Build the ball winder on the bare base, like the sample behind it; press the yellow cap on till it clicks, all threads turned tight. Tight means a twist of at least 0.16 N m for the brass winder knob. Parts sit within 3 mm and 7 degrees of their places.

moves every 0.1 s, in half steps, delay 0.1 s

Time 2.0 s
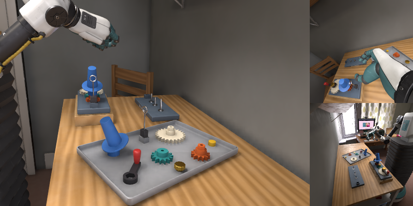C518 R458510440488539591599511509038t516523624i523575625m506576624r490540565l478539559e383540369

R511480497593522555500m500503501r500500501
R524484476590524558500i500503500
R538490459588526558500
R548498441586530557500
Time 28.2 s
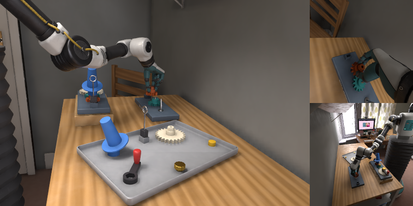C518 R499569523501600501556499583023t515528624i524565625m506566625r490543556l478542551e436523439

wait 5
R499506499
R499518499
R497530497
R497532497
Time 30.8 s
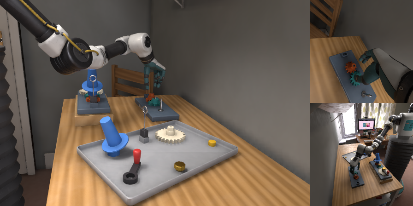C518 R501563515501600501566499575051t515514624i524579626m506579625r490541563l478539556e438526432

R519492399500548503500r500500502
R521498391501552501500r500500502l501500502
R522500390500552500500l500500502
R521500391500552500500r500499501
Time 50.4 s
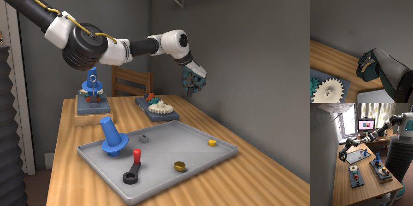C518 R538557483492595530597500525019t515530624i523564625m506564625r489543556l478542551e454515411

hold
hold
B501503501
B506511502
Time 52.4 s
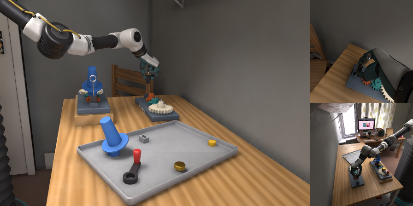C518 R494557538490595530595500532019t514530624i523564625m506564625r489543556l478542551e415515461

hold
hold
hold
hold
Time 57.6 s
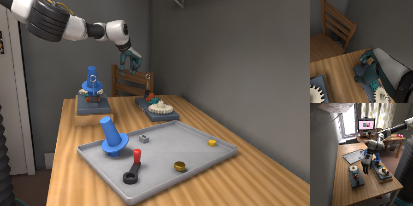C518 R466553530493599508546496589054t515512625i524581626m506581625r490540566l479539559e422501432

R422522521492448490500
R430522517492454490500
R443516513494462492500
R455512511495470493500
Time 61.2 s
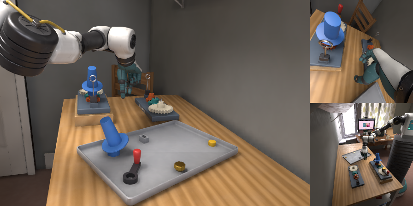C518 R477560462499600500513500599054t515512625i524581626m506581625r490540566l479539559e438512365

B471475494
B473477494
B476480495
B480482495
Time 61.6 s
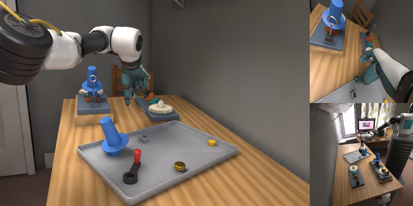C518 R483560444500600500515500599054t515512625i524581626m506581625r490540566l479539559e442512349

B484486496
R499498504499500499500 B487489497
B491492498
B495496499
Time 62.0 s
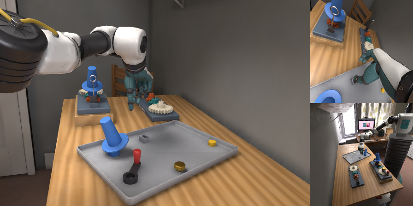C518 R486560435500600500516500599054t515512625i524581626m506581625r490540566l479539559e444512341

hold
hold
hold
hold
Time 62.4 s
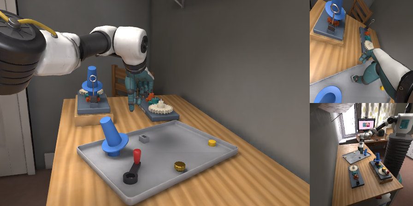C518 R486560434500600500516500599054t515512625i524581626m506581625r490540566l479539559e444512340

hold
R499496499
hold
hold
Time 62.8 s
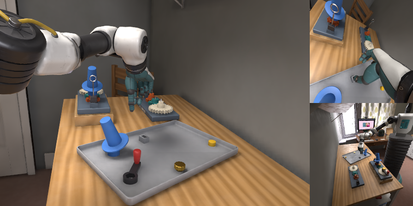C518 R487560434500600500516500599054t515512625i524581626m506581625r490540566l479539559e444512340

hold
R498498493500494500500
R499498483500484500500
R501498463500468500500
R502496448500454500500
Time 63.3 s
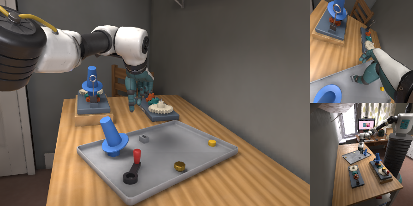C518 R487560432500600500509500600054t515512625i524581626m506581625r490540566l479539559e447507337

R501498433500444500500
R501498428500438500500
R502498426500436500500
R501496425500434500500
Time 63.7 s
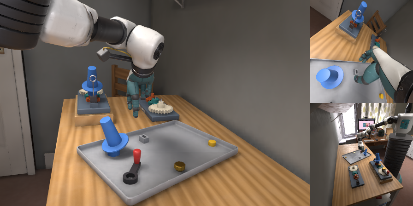C518 R487560418501600500470501595054t515512625i524581626m506581625r490540566l479539559e453491332

R501496425500432503500
R499496424499432501500
R501498422499432501500
R501498422499434501500
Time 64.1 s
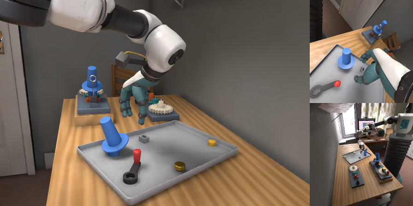C518 R488560403501600500431500572054t515512625i524581626m506581625r490540566l479539559e454489334

R499498421499432501500
R499500424499432501500
R499504424497432500500
R498512428497438500500
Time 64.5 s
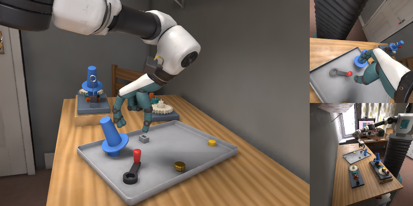C518 R489561388500600501406500533054t515512625i524581626m506581625r490540566l479539559e454491336

R499534436497448500500
R498558452497460500500
R497568473497474500500
R495564487499486499500
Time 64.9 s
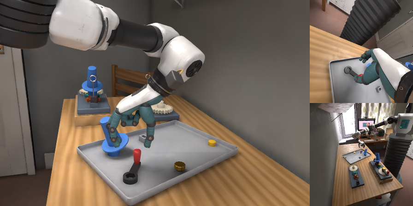C518 R490569377500600500400500501054t515512625i524581626m506581625r490540566l479539559e451501339

R496548496
R496530499
R496512502
hold
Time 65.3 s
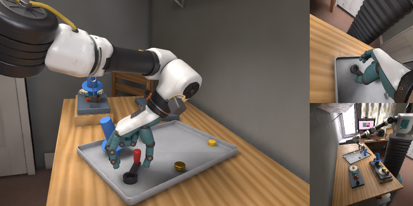C518 R490578376500600500400500497054t515512625i524581626m506581625r490540566l479539559e448507343

hold
R497496500500500500500
hold
hold
R497512497t500503500i500499500m500499500
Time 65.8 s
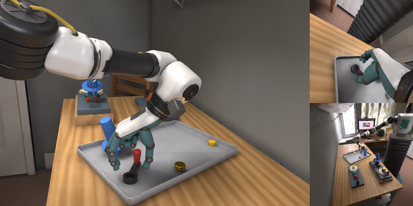C518 R490579376500600500400500497054t515512625i524581626m506581625r490540566l479539559e448507343

R496526496t501510499i500495500m500495500r500501499l500500499
R494532497500502500500t500504500i500498500m500498500r500501500l501500500
R497526500t501511498i500493499m500494499r500500498l500500499
R497514500t500496500i501500500m500501500r500500501l500500501
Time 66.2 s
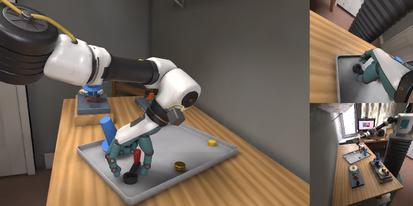C518 R490584375500600500400500498045t515519624i523578625m506578625r490541565l479539559e447511347

Ri500501500
hold
hold
hold
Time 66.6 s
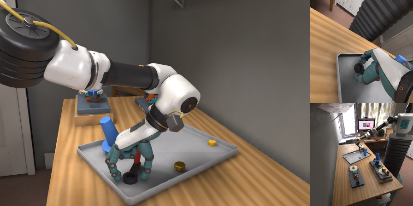C518 R490586375500600500400500498048t515515624i524578625m506579625r490540566l479539560e447511348

hold
hold
R496494499
hold
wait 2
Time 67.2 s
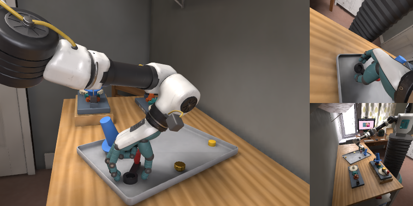C518 R490585375500600500400500498048t515515624i524578625m506579625r490540566l479539560e447511348

R496498499t500512500i500488500m500488500
R496500499
Rt500512500i500488500m500488500
Rt500499500i500493500m500499500
Rt501512497i499495499m500495498r500500499l500500499
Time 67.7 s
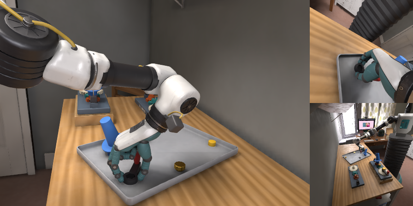C518 R489586375500600500400500498030t515523625i524567626m506568626r490540566l479539560e447511348

Rt502526491i498490496m499490495r500500497l501500497
Rt503528491m499489495
R497494500t502525492i498487496m500488496r500500497l501501497
R496482502t502523493m500488496r500500497l501500497
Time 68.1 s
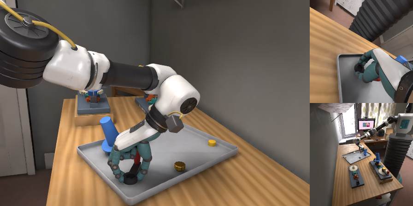C518 R489586375500600500400500498027t515526624i524567625m506568625r490540563l479539557e447511348

R496468502500502500500r500500497l500500498
R498448509500510500500r500500497l500500498
R501436520500520500500
R507434539500536500500t502526492i498486496m500488496r500501497l500501498
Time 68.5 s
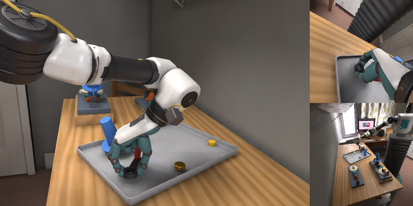C518 R489579376500600500400500502027t515526624i523567625m506567625r490540560l479540554e449506342

R511442556500550500500t502527491i498485495m500487495l500501498
R512446567500560500500
R512444570500564500500t503529490i498484495m500486494r500501498l500501499
R513444569501564501500t503532488i498482494m500484493l500501499
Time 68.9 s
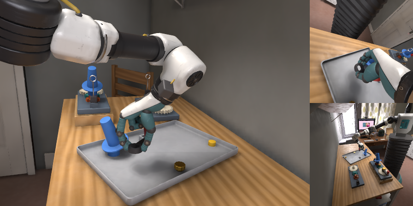C518 R492568387500600499407500537026t515526624i523567625m506567625r490541557l479541552e452499340

R514444570503564500500t504533487r499501499
R514446570501566499500r499502499
R513444572501566499500
R513446572501566499500
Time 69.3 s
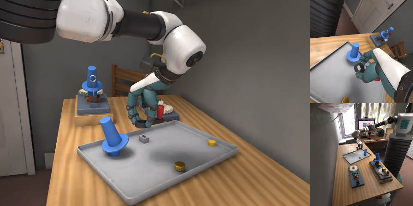C518 R495558402500600499432500574026t515526624i524567625m507567625r490543556l478542551e455491337

R513446572501566499500
R514446570501566499500
R519442571501566499500
R528440567501564499500
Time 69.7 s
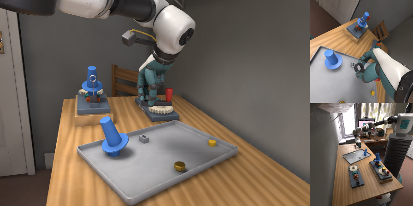C518 R499547416500600500472500596026t515526624i524567625m507567625r490543556l478542551e456484335

R540436561503562497500
R556432551504556496500
R567432542504554493500
R562446530504554493500
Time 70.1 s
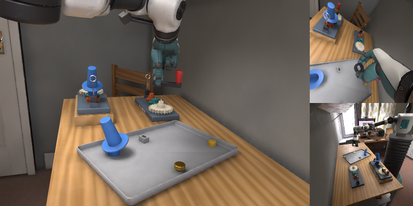C518 R508534427501600501512498599026t515526624i524567625m507567625r490543556l478542551e456492342

R546464521503556494500
R520492510501560499500
R496514504500564503500
R480530498499566504500
